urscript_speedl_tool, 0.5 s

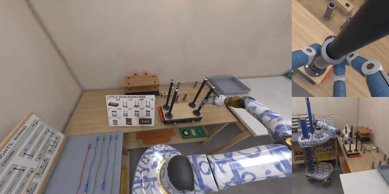R 500 584 533, -27 67 69, 93 1 36, 16, tips 0 -37 146, 5 2 148, -5 1 147. Base. Head -6 46. Camera 1608, 0 72 70, 100 0 0

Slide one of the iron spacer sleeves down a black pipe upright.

speedl(in_tool([-0.126, 0.000, 0.113, 0.00, 0.00, 0.00]), a=5)
rq_move(211)
set_thumb([0.000, 0.000, 0.000])
set_index([-0.002, -0.002, -0.001])
set_middle([0.002, 0.000, -0.001])
set_base([0.000, 0.000, 0.000])
set_head([0.00, 0.00])
